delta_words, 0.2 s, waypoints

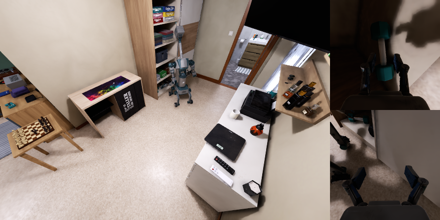R 523 1428 2723, -84 54 1, -6 -11 99, 96. L -127 1606 2379, -56 66 49, 69 71 -17, 48. Base. Camera 1789, 0 71 70, 100 0 0

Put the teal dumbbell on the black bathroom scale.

R right 0 tipaway 0 L left 3 down 1 ccw 1 B500500500
